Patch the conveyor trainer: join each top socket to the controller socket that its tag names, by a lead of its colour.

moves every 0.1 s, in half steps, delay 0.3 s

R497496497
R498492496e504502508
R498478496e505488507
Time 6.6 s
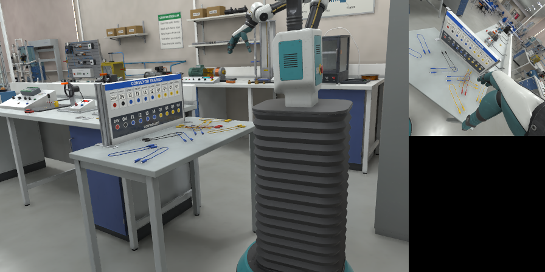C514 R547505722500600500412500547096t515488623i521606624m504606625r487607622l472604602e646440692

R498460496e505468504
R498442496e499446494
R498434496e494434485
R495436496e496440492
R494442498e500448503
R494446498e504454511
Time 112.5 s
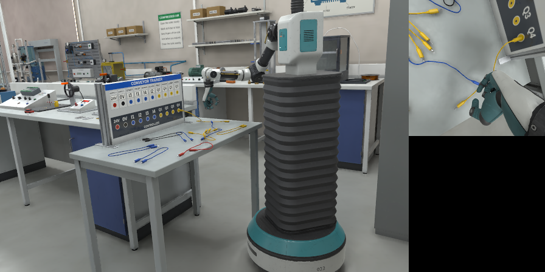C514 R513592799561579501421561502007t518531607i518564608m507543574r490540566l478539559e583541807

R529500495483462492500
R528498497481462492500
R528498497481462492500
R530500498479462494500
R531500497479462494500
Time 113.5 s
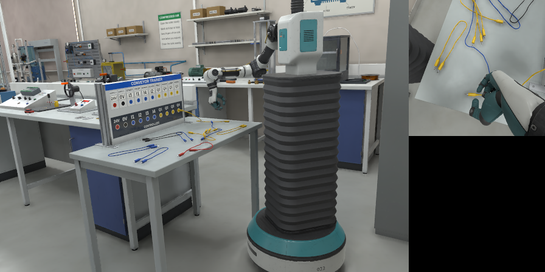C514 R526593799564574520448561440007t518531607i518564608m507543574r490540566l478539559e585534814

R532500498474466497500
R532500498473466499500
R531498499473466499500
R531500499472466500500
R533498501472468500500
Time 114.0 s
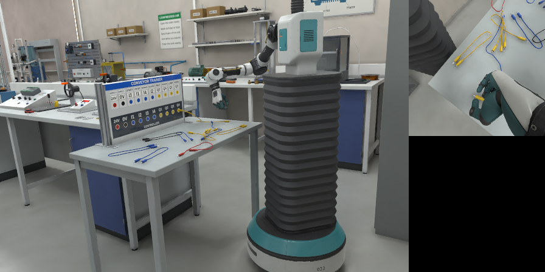C514 R533594799559577524471548417007t518531607i518564608m507543574r490540566l478539559e587531817

R533500501472470500500
R531498499473472501500
R527498501476476501500
R521498499480482502500
R513498500
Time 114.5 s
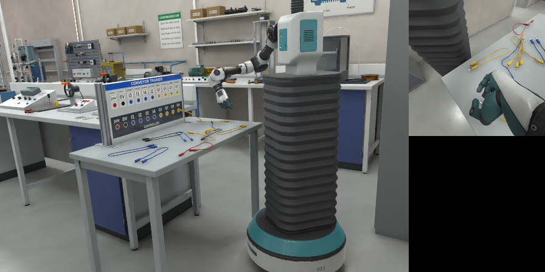C514 R541594799553582521496527404007t518531607i518564608m507543574r490540566l478539559e589527820

R504498498494496501500
hold
R500498497500500500500
R501496498
hold
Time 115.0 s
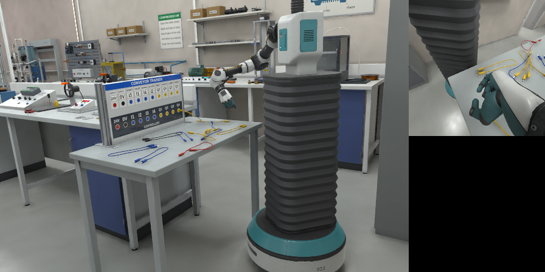C514 R545595800549585516509513401007t518531607i518564608m507543574r490540566l478539559e590524822

hold
B501501503
B506503513
B512506528
B519509543
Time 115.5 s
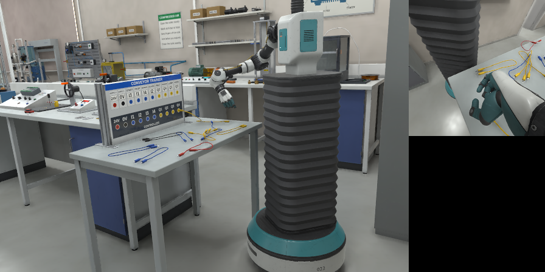C514 R545595800549586516509513401007t518531607i518564608m507543574r490540566l478539559e590524822

B524512555
B529515565
R498498496 B531517572
B533518576
B532518577
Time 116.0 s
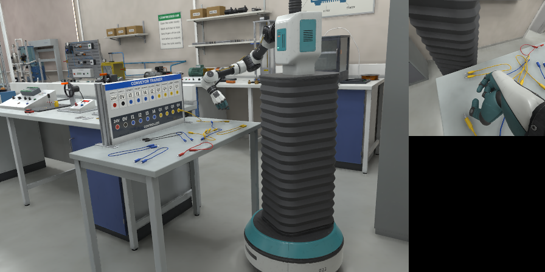C514 R529594785547586521520513403007t518531607i518563608m507543574r490540566l478539559e571525812

B531517573
B529516568
B525514558
B519511546
B514507533
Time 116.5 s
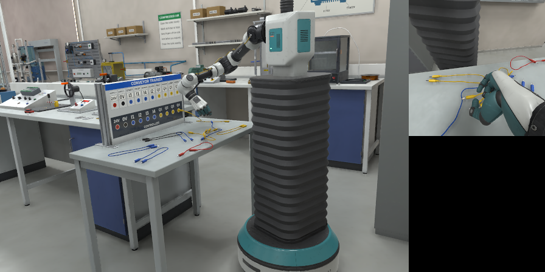C514 R499595745540585533545513412007t518531607i518563608m507543574r490540566l478539559e533524783

B508503517
hold
hold
hold
hold
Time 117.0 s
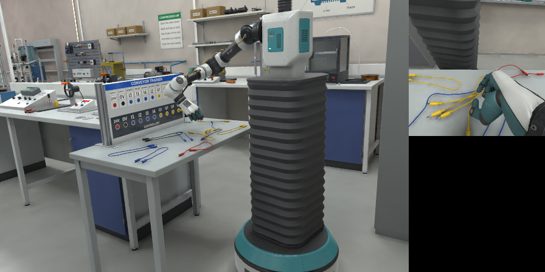C514 R487595719535585539558513419007t518531607i518563608m507543574r490540566l478539559e515524762

hold
hold
hold
hold
R504498501
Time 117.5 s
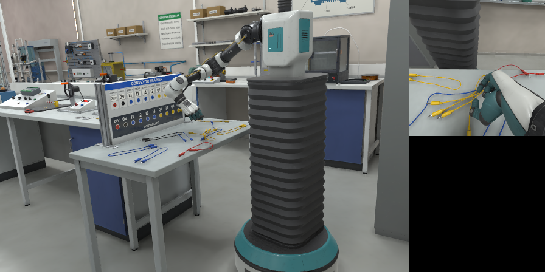C514 R488595720535586539557513419007t518531607i518563608m507543574r490540566l478539559e515524762

R511500509498494499500
R521502519498486496500
R532508534497478495500
R543514545495472493500
R550520556492468491500
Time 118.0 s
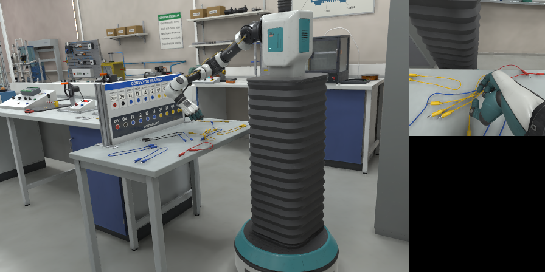C514 R488595720534586539558513420007t518531607i518563608m507543574r490540566l478539559e515524762

R556526561490466490500
R555530562490470490500
R550532556491476492500
R537536543493486497500
R524540527496496502500
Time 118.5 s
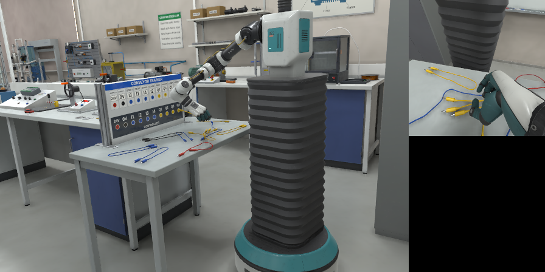C514 R497599732531586542575505434007t518531607i518563608m507543574r490540566l478539559e518521767

R513528513497502503500
hold
hold
hold
hold
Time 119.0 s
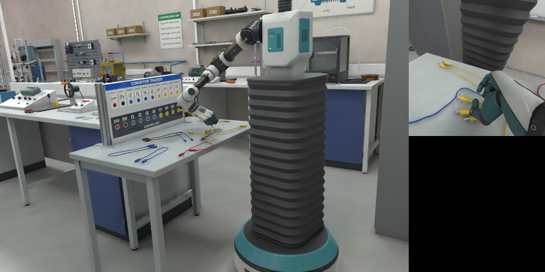C514 R505608741528587540582500442007t518531607i518563608m507543574r490540566l478539559e524523770

hold
R498496496
hold
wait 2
R510502513496500505500
R520508526491500508500
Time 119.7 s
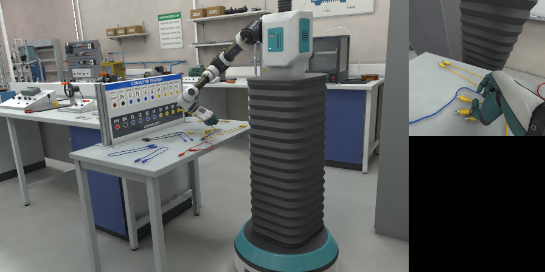C514 R505608741528587539582500442007t518531607i518563608m507543574r490540566l478539559e523523770

R527516540487500510500
R530524542484500510500
R525532539
R522536530495500503500
R513534516
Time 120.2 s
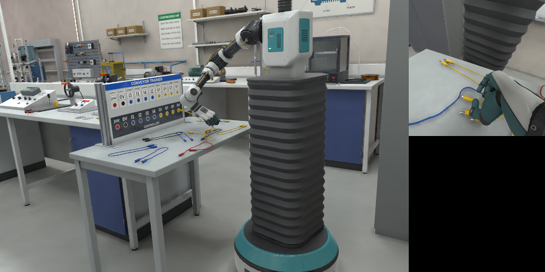C514 R508611745525590535582500442007t518531607i518563608m507543574r490540566l478539559e522515773

R508528506
R498516496
R493506487
R490498484
R491496485
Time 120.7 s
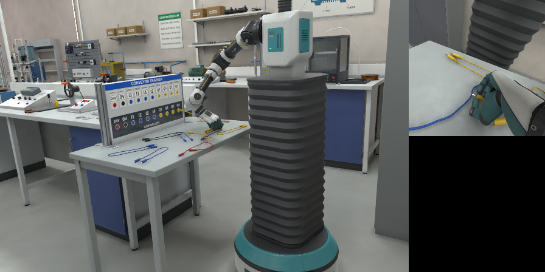C514 R512619752522593530582500442007t518531607i518563608m507543574r490540566l478539559e527518775

R491498485
R491498485
R491496485t499500499
R491496485t498500499
R491496485
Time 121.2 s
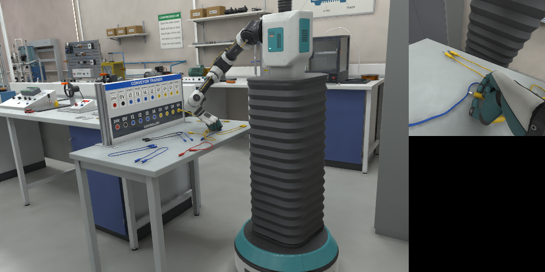C514 R510620749522593531582500442007t518531607i518563608m507543574r490540566l478539559e528522773

R493498484
R493498484
R490498484
R495498493505500497500
R502500501511500493500t499500501
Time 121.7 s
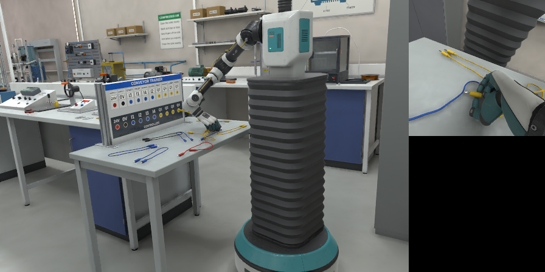C514 R508620746522593531582500442007t517531606i518563608m507543574r490540566l478539559e528525771

R505502504516500490500
R503502503516498490500
R503502500
R503502500504500495500l501500501
hold
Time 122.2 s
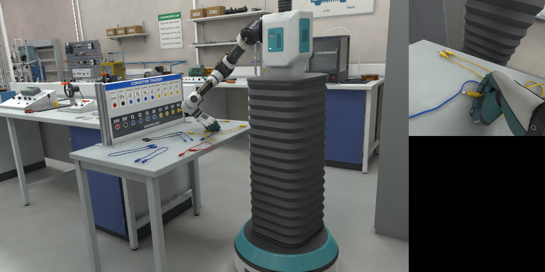C514 R507620745525590535582500442007t517531606i518563608m507543574r490540566l478539559e529530768

Rl501501501
hold
Rt500505500i501495500
hold
Ri501495500
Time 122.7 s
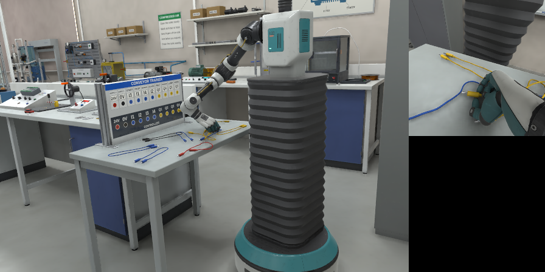C514 R507620745527588539582500443007t517531607i518563608m507543574r490540566l479539559e530533766

R502502501501500498500t499498500i500499500l500499500
Rt499502498i500495498m500500499r500500499l500500499
Rt500507495i501491495m500500497r500500497l500500497
R500500500t500511494i502488494
Rt501511495m500500497r500500497l501500497
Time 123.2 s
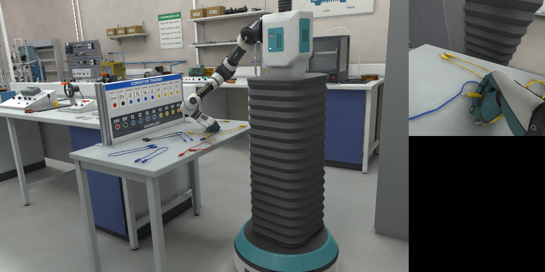C514 R508620745528588539582500442002t519534606i519560608m507543574r490540566l479539560e530533766

Rm500500497r500500497
Rt500511495m500500497l501500498
Ri502490495m500500497r500500497l500500498
Rm500500497l500500498
hold
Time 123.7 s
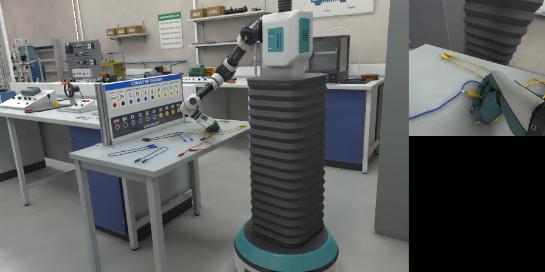C514 R507620745528588539582500442000t519535605i519557606m507543570r490540562l479540556e530534765

Rt500512494m500500497r500501497l500501498
hold
hold
R503494500i502489495m500501499r500501499l500501499
R503486500
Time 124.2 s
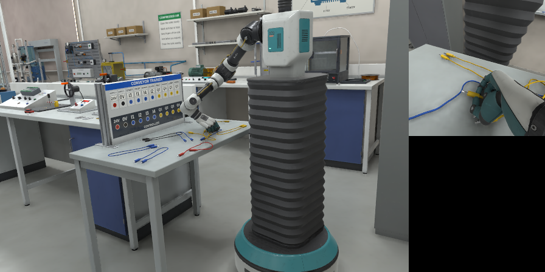C514 R507620745528588540582500442000t519535606i519557606m507543565r490540558l478540553e530534765

R501474498t500510495i501491496m500501499r500501499l500501499
R500462497501500498500t501506497i499495498m500501499r500501499
R495448491502502494500t501505497i498496498
R491432485504506488500r499501499
R486418476505508484500r499501499
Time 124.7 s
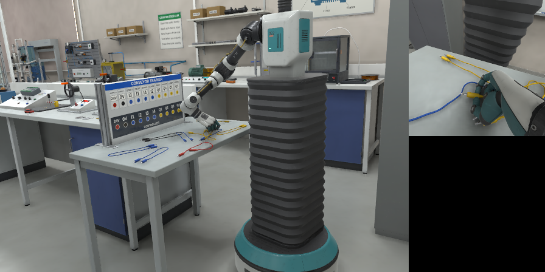C514 R508618746528588540582500443000t517535606i521556607m507544563r490541557l478542551e529531767

R484408472508510481500t501506497i501495497
R479402465508512481500t501507496i501493496r500501500
R476404463508512483500t501509496
R474406456507514485500t501510495i502491496
R472412452507514488500t501511494i502490495
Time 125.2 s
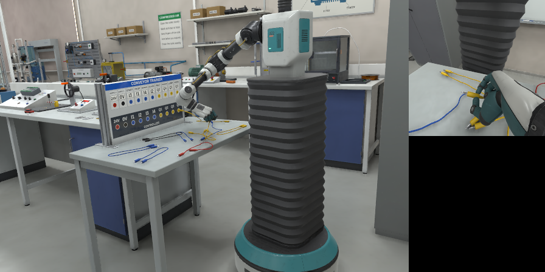C514 R505600741539582541578494438001t518535606i519557607m507545563r490543556l478542551e521520770

R469414449506516492500t501512493i502489494
R467418445505518497500
R464420443506520499500t501513494i502489494
R464420440504520501500
R464422440504520501500
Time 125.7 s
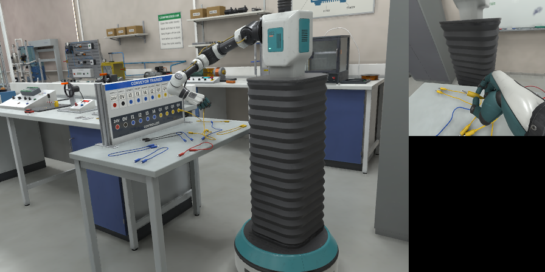C514 R499579731551576541570491429000t518535606i519556607m507545563r490543556l478542551e511508767

R464422440505520504500t501511494
R465422438505520507500t501512493
R467422440507520508500
R468420438507522511500
R468420441507522511500
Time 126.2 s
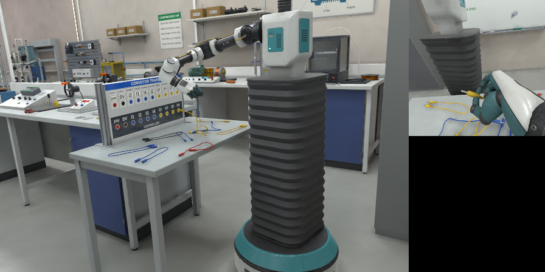C514 R490561717556575535558495419000t518536606i519556608m507545563r490543556l478542551e505501765

R470418442507524513500
R472420442506524515500
R472418442503526518500
R474418440503528518500
R474416440501530518500
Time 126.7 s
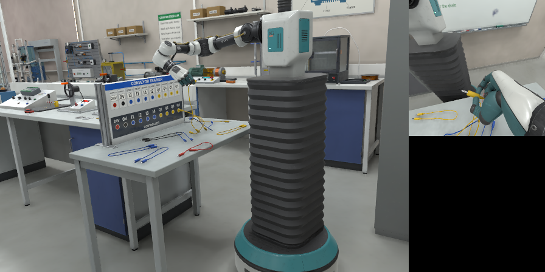C514 R482543702554579529542504410000t518536606i519556608m507545563r490543556l478542551e502497762

R474416440499532520500
R474416443496532520500
R474416443495534519500
R475416441491536518500
R475416441489538517500
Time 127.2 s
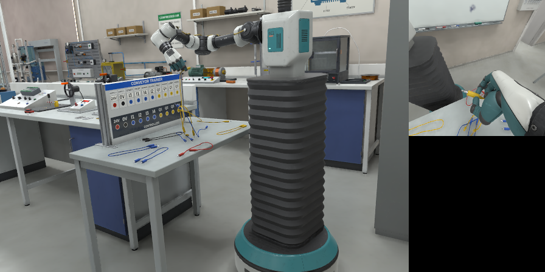C514 R475524688547586518519511402000t518536606i519556608m507545563r490543556l478542551e499494760

R477418443485538516500
R479422447483536515500
R484436456486528512500
R488450464487522507500
R494470479
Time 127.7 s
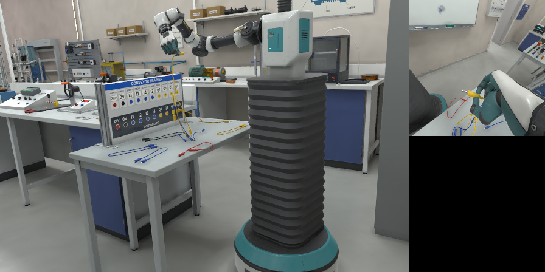C514 R469505675537593498488502401000t518536606i519557608m507545563r490543556l478542551e497495756

R498486490497506500500i503488493
hold
hold
hold
hold
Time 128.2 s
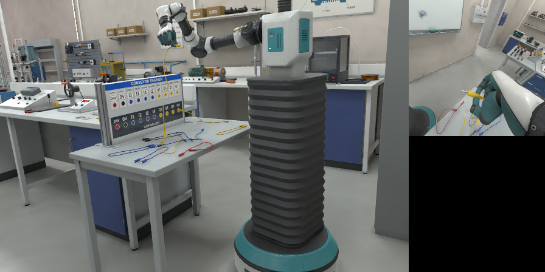C514 R466497669532594486475495403000t518536606i518556608m507545563r490543556l478542551e495496753

hold
R504498498
hold
hold
hold
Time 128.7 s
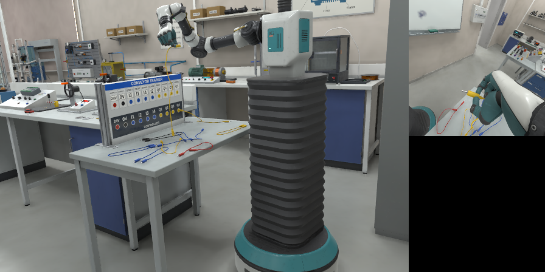C514 R466497669532594486475495403000t518536606i519556608m507545563r490543556l478542551e495496753

hold
hold
hold
hold
hold
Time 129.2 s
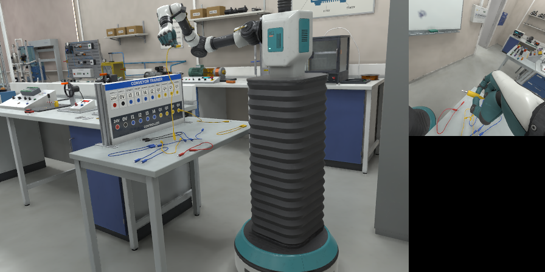C514 R466497669532594486475495403000t518536606i519556608m507545563r490543556l478542551e495496754

hold
hold
hold
hold
hold
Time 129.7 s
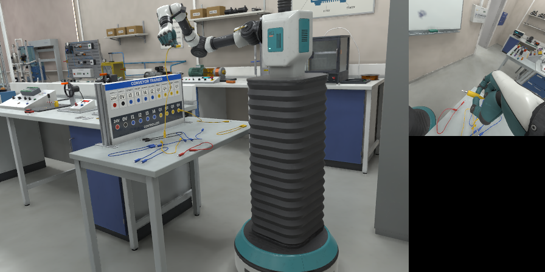C514 R466497669532594487475495403000t518536606i519556608m507545563r490543556l478542551e495496754

hold
hold
hold
Rt502512494i503488492
hold
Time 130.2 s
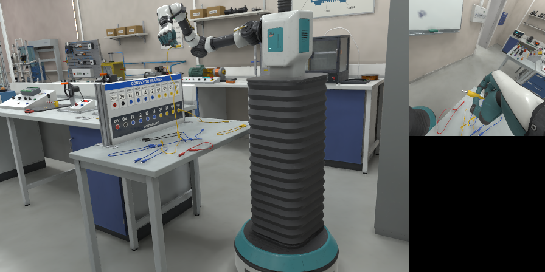C514 R466497669532594487475495403000t518536606i519556608m507545563r490543556l478542551e495496754

hold
hold
hold
hold
hold
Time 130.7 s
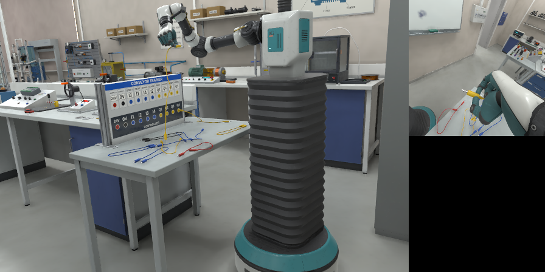C514 R466497669532594487475495403000t519536606i519556607m507545563r490543556l478542551e495496754

hold
hold
hold
hold
hold
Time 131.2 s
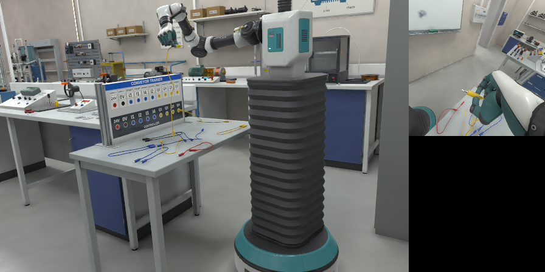C514 R466497669532594487475495403000t519536606i519556607m507545563r490543556l478542551e495496754

hold
hold
hold
hold
Rt500511494
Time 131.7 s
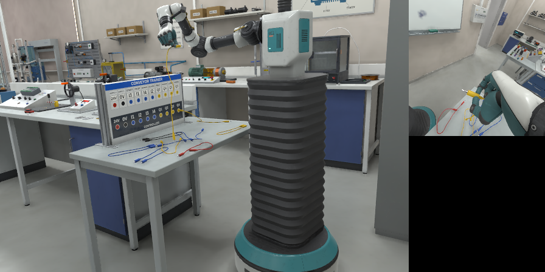C514 R466497669532594487475495403000t519536606i519556607m507545563r490543556l478542551e495496754

hold
hold
hold
hold
hold
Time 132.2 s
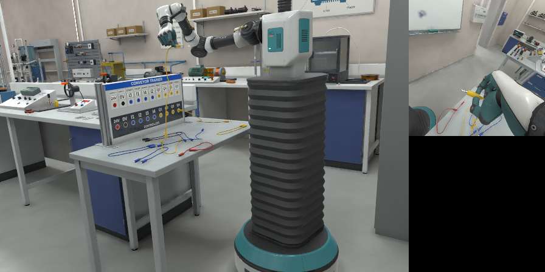C514 R466497669532594487475495403000t519536606i519556607m507545563r490543556l478542551e495496754

hold
hold
hold
hold
hold
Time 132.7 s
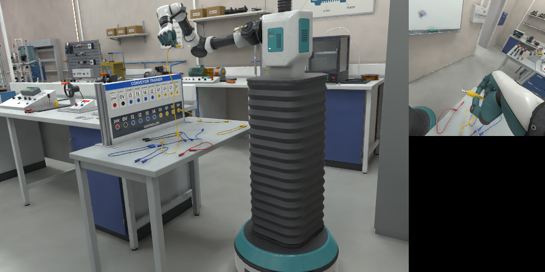C514 R466497669532594487475495403000t519536606i519556607m507545563r490543556l478542551e495496754

hold
hold
hold
hold
hold
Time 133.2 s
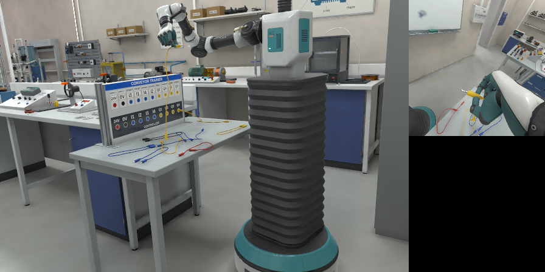C514 R466497669532594487475495403000t519536606i519556607m507545563r490543556l478542551e495496754

hold
hold
hold
hold
hold
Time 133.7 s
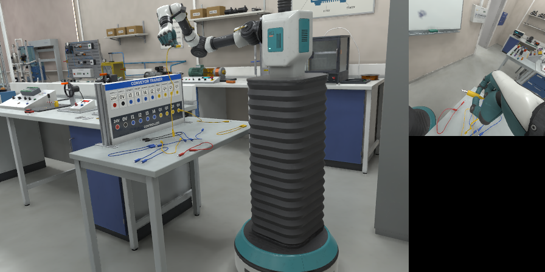C514 R466497669532594487475495403000t519536606i519556607m507545563r490543556l478542551e495496754

hold
hold
hold
B500500498
B499499491
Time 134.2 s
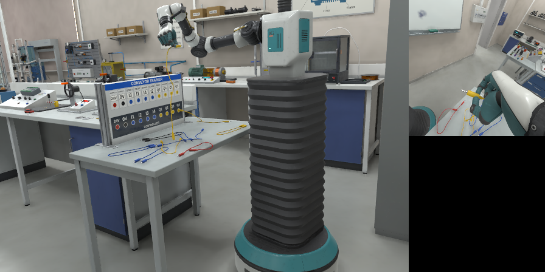C514 R466497669532594487475495403000t519536606i519556607m507545563r490543556l478542551e495496754

B497498479
B496498465
Rt500510495 B494497453
Rt499506497i502491494 B493496443
Rt499504499i502493496 B492496434
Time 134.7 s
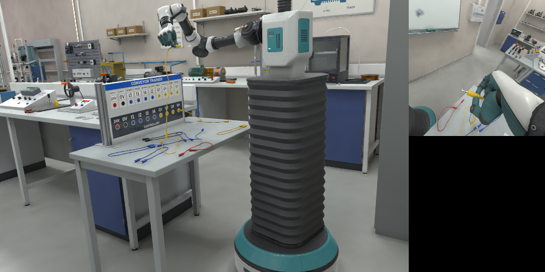C514 R466497674532594486471495404000t519536606i519556607m507545563r490543556l478542551e497496757

B491496427
B490495422
Ri500494496 B490495421
B491495419
B491495422
